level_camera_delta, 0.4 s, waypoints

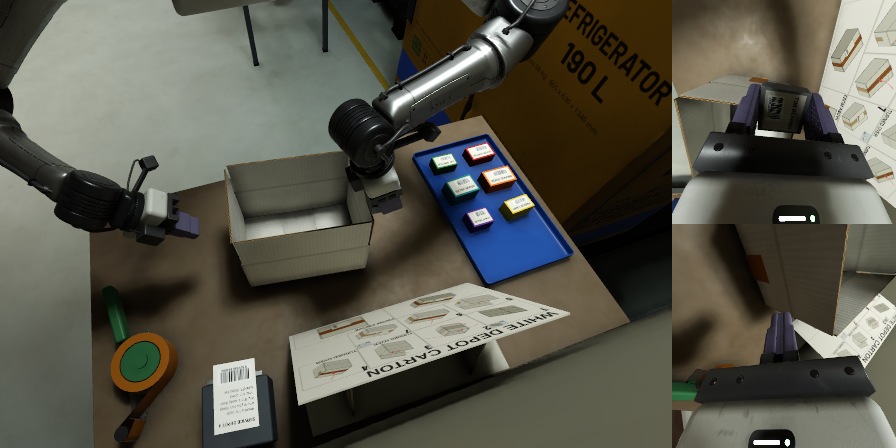R -261 622 339, 66 74 13, 73 -67 15, 0. L 102 555 380, 33 94 7, 22 0 -98, 53. Base. Camera 808, 2 87 49, 100 -2 0

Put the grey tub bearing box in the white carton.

R500500500 L347507518500503500486 B500500500
